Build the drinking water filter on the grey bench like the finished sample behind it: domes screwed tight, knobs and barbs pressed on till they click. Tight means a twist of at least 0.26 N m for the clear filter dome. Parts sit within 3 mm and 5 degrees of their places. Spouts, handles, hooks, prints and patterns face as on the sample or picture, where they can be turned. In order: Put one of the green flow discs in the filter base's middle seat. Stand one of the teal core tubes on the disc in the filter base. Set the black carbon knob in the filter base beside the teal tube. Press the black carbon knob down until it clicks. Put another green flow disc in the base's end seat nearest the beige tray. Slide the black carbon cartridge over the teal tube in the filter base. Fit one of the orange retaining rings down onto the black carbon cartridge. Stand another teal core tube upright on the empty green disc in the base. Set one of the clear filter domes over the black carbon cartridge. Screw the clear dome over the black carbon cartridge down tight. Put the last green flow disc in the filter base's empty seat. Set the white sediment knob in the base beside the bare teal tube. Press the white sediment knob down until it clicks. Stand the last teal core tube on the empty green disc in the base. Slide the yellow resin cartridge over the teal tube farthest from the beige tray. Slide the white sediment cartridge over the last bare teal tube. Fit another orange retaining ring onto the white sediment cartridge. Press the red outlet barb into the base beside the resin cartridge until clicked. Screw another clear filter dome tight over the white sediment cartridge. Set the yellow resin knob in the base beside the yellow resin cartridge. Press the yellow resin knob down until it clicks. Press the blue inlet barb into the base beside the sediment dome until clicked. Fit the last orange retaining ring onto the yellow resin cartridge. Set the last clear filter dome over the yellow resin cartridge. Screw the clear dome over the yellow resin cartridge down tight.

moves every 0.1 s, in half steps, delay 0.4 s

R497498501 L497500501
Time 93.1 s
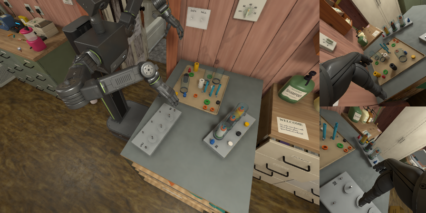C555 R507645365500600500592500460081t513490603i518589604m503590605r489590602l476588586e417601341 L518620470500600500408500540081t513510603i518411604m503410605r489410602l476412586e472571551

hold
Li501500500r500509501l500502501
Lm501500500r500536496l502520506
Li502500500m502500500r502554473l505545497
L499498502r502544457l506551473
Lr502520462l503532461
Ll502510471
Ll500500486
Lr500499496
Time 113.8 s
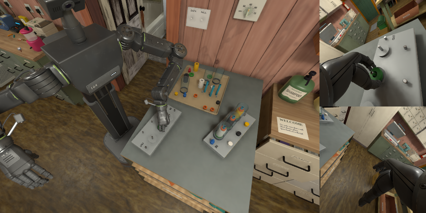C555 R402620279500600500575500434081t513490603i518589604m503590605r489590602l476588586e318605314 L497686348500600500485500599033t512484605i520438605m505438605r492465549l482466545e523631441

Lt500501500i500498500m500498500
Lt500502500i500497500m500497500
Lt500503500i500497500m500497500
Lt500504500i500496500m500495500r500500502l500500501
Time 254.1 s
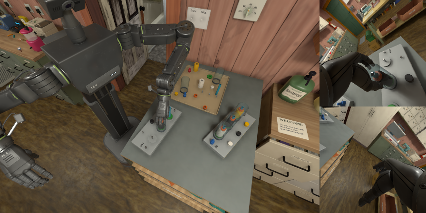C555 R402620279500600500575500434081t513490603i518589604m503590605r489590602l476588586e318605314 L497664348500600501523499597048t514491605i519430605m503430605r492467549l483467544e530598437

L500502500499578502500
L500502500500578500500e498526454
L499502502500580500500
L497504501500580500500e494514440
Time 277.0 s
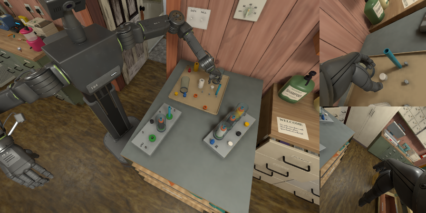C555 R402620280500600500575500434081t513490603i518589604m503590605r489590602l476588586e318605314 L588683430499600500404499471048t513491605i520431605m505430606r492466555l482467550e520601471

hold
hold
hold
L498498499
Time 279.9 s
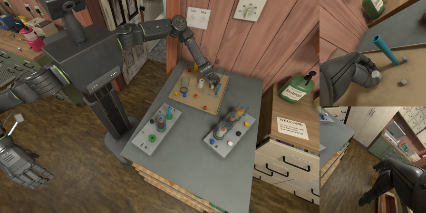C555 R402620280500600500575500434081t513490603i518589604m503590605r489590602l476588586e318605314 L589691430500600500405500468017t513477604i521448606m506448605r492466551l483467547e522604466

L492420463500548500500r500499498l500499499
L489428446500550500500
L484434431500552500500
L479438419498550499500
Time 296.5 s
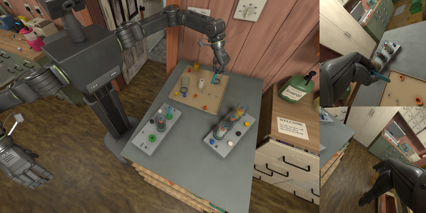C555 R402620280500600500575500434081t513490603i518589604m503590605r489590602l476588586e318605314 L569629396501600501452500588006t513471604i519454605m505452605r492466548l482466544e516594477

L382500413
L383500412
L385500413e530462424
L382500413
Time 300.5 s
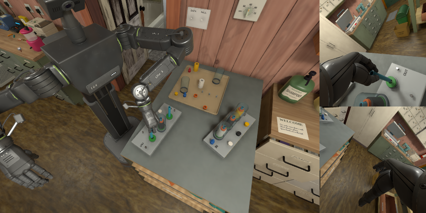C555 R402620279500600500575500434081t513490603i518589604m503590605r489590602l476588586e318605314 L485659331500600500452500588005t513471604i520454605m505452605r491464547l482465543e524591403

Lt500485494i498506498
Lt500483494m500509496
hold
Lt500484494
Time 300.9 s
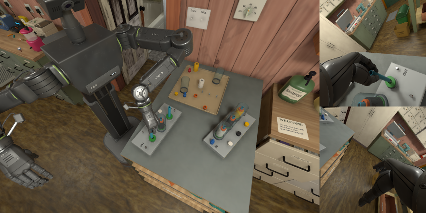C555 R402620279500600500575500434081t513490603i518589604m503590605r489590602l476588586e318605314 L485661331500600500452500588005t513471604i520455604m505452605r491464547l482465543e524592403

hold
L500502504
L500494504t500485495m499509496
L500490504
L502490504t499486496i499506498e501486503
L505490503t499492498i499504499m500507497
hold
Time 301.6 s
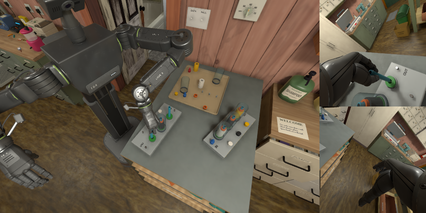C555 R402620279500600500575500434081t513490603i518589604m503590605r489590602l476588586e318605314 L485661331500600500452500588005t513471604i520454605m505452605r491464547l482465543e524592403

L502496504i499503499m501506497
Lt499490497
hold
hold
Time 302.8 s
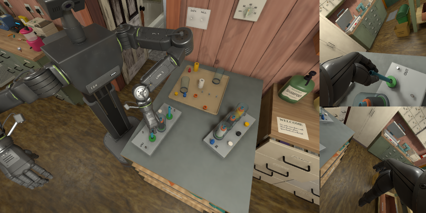C555 R402620279500600500575500434081t513490603i518589604m503590605r489590602l476588586e318605314 L486661331500600500452500588006t512472605i520454605m505452605r491464547l482465543e524591404

L498510503t501487496i499504498m499508496
Lt501486495i499505498
hold
hold
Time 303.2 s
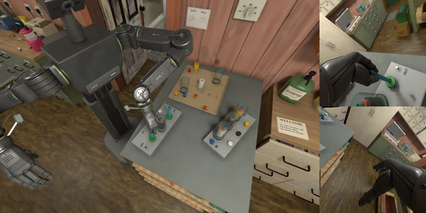C555 R402620279500600500575500434081t513490603i518589604m503590605r489590602l476588586e318605314 L485662331500600500452500588006t512472604i520455605m505452605r491464547l482465543e524592403

L501502503t501490497i499503499m500506498
L501492503t500497499i500501499m500502499
L501464503t500501500i500499500m500499500
L503438499t500501500i500499500m500499500
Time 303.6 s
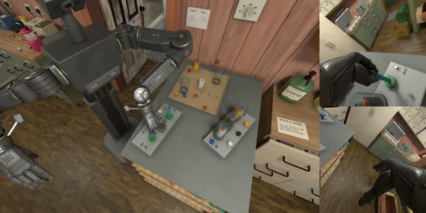C555 R402620279500600500575500434081t513490603i518589604m503590605r489590602l476588586e318605314 L485663331500600500452500588005t512471604i520455605m504452604r491464547l482465543e524593403

L512440484t500502500i500498500m500498500e499460506
L521464470t500502500i500498500m500498500e494474494
L519486472t500505500i500493500m500494500r500501501l500500501
L513496482t500508500i500488500m500490500l501502502
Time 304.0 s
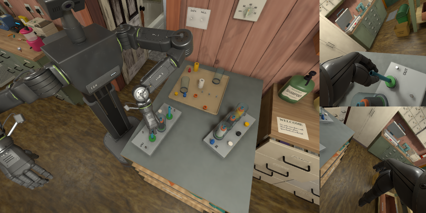C555 R402620279500600500575500434081t513490603i518589604m503590605r489590602l476588586e318605314 L485661331500600500452500588008t512473604i520454605m504451605r491464547l482465543e524592403

Lr500500504l500501503
L502500501i500493500m501495500r500501504l501502504
Lr500501506l500501505
hold
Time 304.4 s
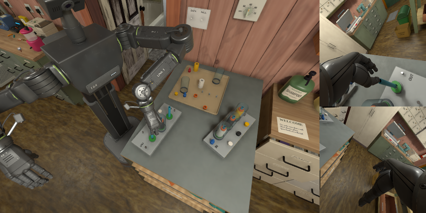C555 R402620279500600500575500434081t513490603i518589604m503590605r489590602l476588586e318605314 L488655327500600500452500588016t512477604i520449605m504447605r491465547l482465543e524587403

Lr500500504
Lr500500502
L499500502l501500501
hold
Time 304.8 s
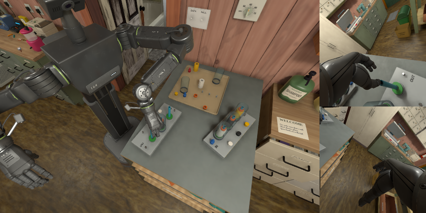C555 R402620279500600500575500434081t513490603i518589604m503590605r489590602l476588586e318605314 L488655326500600500452500588029t512482604i520440605m505440605r491466553l482468548e524587403

hold
L499508502
L499516502
L500524500
L500528500
L500526500t501500500
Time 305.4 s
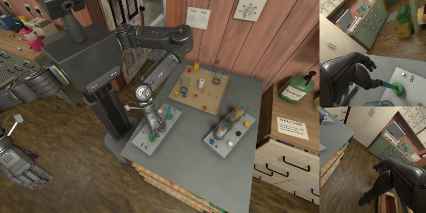C555 R402620279500600500575500434081t513490603i518589604m503590605r489590602l476588586e318605314 L488655326500600500452500588030t512482604i520440605m505440605r491466556l482468550e524588403

L499526502m500499501
L499524502
L500522504t501502501
L499522506t501503501
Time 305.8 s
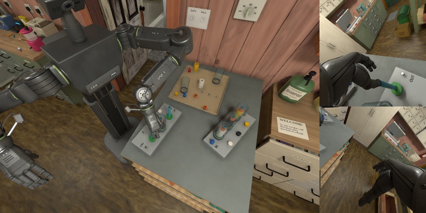C555 R402620279500600500575500434081t513490603i518589604m503590605r489590602l476588586e318605314 L488657325500600500452500588029t512481604i520440605m505440605r491466556l482468550e523589402

L498522508
hold
Lt502503501
L501512506t502504501
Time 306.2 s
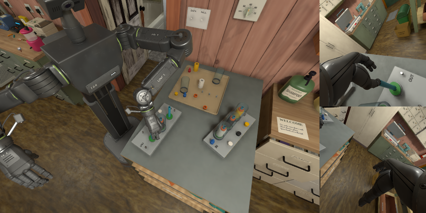C555 R402620279500600500575500434081t513490603i518589604m503590605r489590602l476588586e318605314 L488661325500600500452500588028t512480604i520440605m505439606r491466556l482468550e523592401

hold
hold
L501494503
L498478503e499482502
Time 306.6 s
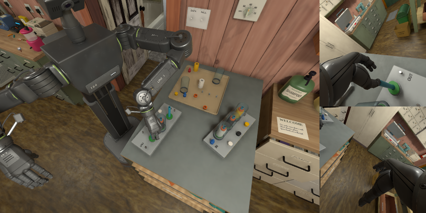C555 R402620280500600500575500434081t513490603i518589604m503590605r489590602l476588586e318605314 L487662326500600500452500588029t512481604i520440605m505439606r491466556l482468550e523593401

L499468502t502504501e497478501
L498466503e500476504
L498476503t499499500e499484502
L498486503t498498500
hold
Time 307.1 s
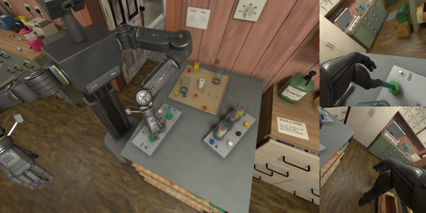C555 R402620279500600500575500434081t513490603i518589604m503590605r489590602l476588586e318605314 L488661326500600501452499588031t513483605i520440605m505439606r491466556l482468550e523592401

hold
hold
hold
L508478514500498500500t500504500i500494501m500495500
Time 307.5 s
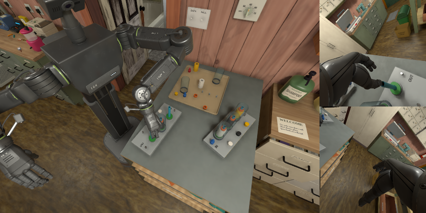C555 R402620279500600500575500434081t513490603i518589604m503590605r489590602l476588586e318605314 L487657326500600500452500588032t513484605i520440605m505439606r491466556l482468550e523589402

L517462529500496500500t500510500i500489501m500490500
L542460558500492500500t500511499i500488500m500489499
L562472587500488500500e528482599
L575490607500486500500e530492624
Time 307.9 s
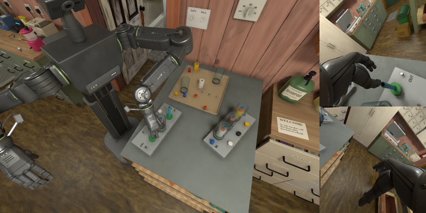C555 R402620279500600500575500434081t513490603i518589604m503590605r489590602l476588586e318605314 L487657325500600500452500588031t512483605i520440605m505439606r491466556l482468550e523589402

L581502617500484500500m500499500e523500634
L578510621500484500500e517510644
L577512623500484500500e505516649
L577512623500484500500e493520653
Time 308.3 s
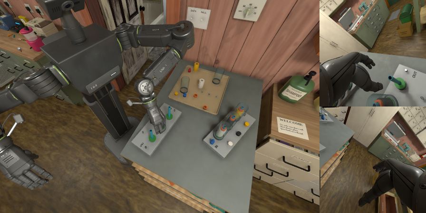C555 R402620279500600500575500434081t513490603i518589604m503590605r489590602l476588586e318605314 L493652332500600500449500586052t512493604i520428605m505428605r491466556l482468550e526586411

L576512624502484501500
L576512624503484499500
L574512628503484499500
L573512627501484498500
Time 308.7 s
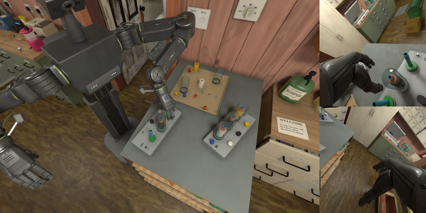C555 R402620279500600500575500434081t513490603i518589604m503590605r489590602l476588586e318605314 L505652351500600499442501581055t512494604i520427605m505427605r491466556l482468550e529587433

L570512627500484500500
L568512626500484500500
L567512628500482500500
L565512627501482498500
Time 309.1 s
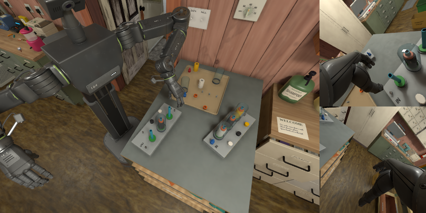C555 R402620279500600500575500434081t513490603i518589604m503590605r489590602l476588586e318605314 L518654371500600500435500576055t512494604i520427605m505427605r491466556l482468550e525591459

L564512629503484499500e396550593
L562512629503484499500
L560512631500484500500
L559512630500484500500
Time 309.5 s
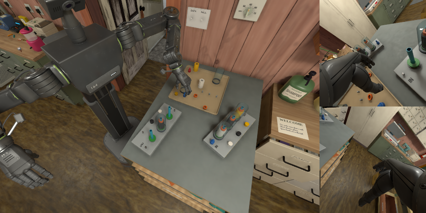C555 R402620280500600500575500434081t513490603i518589604m503590605r489590602l476588586e318605314 L529656391499600499428500570055t512494604i520427605m505427605r491466556l482468550e512599483

L558512632501484498500e413526543
L557512633501484498500e425522531
L557512633501482498500e432518526
L554512634503482499500e443512521
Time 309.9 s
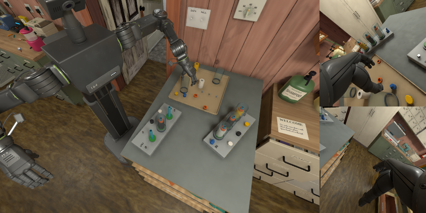C555 R402620280500600500575500434081t513490603i518589604m503590605r489590602l476588586e318605314 L540658412500600500422500563055t512494604i520427605m505427605r491466556l482468550e495607497

L552512633503484499500e453508516
L551512635502484501500e462504512
L551512635500484500500e471504508
L549516634500484500500e481506505
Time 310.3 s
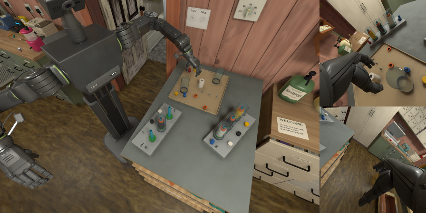C555 R402620280500600500575500434081t513490603i518589604m503590605r489590602l476588586e318605314 L549660433500600499417500556055t512494604i520427605m505427605r491466556l482468550e481611503

L546524631501484498500e487510502
L541540621501484498500
L534558605501484498500
L522566575503488499500
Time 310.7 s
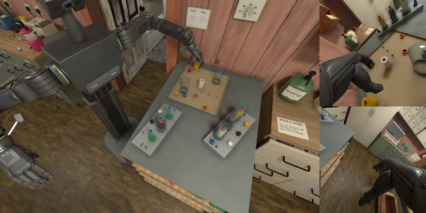C555 R402620280500600500575500434081t513490603i518589604m503590605r489590602l476588586e318605314 L558662454499600500412500548055t512494604i520427605m505427605r491466556l482468550e475612505

L513562543503492499500
L506544518
hold
hold
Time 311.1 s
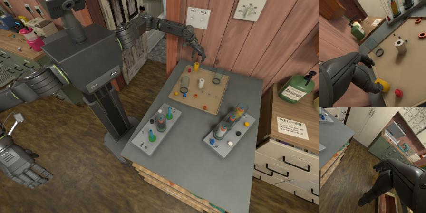C555 R402620280500600500575500434081t513490603i518589604m503590605r489590602l476588586e318605314 L565668474500600499409500540055t512494604i520427605m505427605r491466556l482468550e473613505

hold
hold
hold
hold
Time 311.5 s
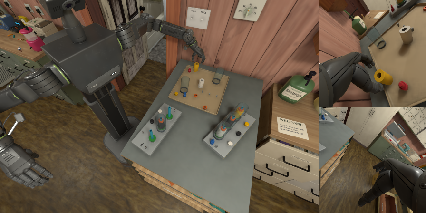C555 R402620280500600500575500434081t513490603i518589604m503590605r489590602l476588586e318605314 L566676480500600500407500537055t512494604i520427605m505427605r491466556l482468550e475614504

L499498497
hold
L499498497
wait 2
L498528499t500494500i500506500m500505500
L498552499e509516494
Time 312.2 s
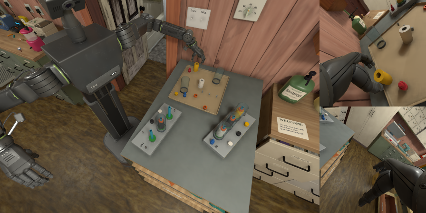C555 R402620280500600500575500434081t513490603i518589604m503590605r489590602l476588586e318605314 L566676480500600500407500537055t512494604i520427605m505427605r491466556l482468550e475614504

L498552499t500494500i500506500m500505500
Lt500495500i500505500m500505500
Lt500496500i500505500m500505500
Lt500496500i500505500m500505500
Lt500496500i500505500m500505500
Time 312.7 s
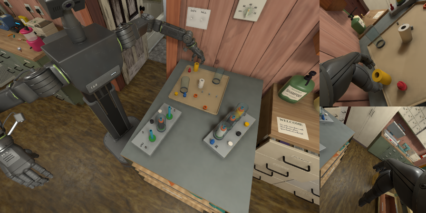C555 R402620280500600500575500434081t513490603i518589604m503590605r489590602l476588586e318605314 L566680480500600500407500537047t512490604i520431605m505431605r491466556l482468550e476615504

Li500505500m500505500
Lt500497500i500505500m500505500
Lt500501500i500502500m500499500
Lt500495499m500501499
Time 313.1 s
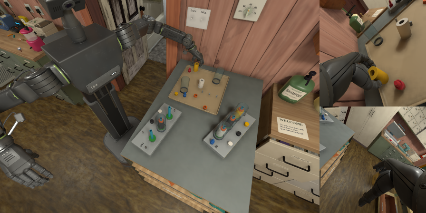C555 R402620280500600500575500434081t513490603i518589604m503590605r489590602l476588586e318605314 L566684480500600500407500537036t513485604i520437605m505436605r491466556l482468550e477616504

Lt501488498i499503499m500504498r500500498l500500498
Lt501486498i499505499m500506499
Lt501491499i499504499m500505499r500500497l501500498
L500484500t501490499i499506499m500506499l501499498
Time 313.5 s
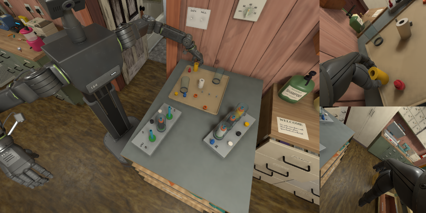C555 R402620280500600500575500434081t513490603i518589604m503590605r489590602l476588586e318605314 L566684480500600500407500537031t512484604i520441605m505440605r491466556l482468550e477616504

L500456500t501490498r500500498
L495422492500510500500t501489498r500500498l500500498
L488390481500524500500r500500498l500500498
L476378459500536500500t501488497i499506498m500506498r500500498e480486509
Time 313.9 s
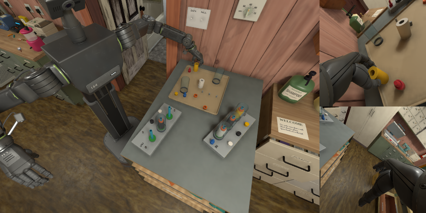C555 R402620280500600500575500434081t513490603i518589604m503590605r489590602l476588586e318605314 L566684480500600500407500537029t513482604i520441605m505440605r492466553l482468548e477616504

L464380436500544500500t501486497i499507499m500507498r500500498l500500498
L452394414500548500500i499507498r500500498l500499498
L442412396500550500500r500499498
L435430385499550502500t501486497e499494502
